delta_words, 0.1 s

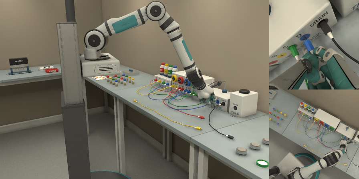R 456 523 1525, 54 77 35, -71 64 -31, 19, tips 0 30 94, 9 -3 148, -4 -9 131, 7 -12 113, -10 -3 149. Base. Camera 578, -1 27 96, 100 3 0

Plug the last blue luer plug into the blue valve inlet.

R right 5 up 1 away 3 tipaway 2 tipright 3 open 4t500498505i496500498m496497495r504498493l506501497
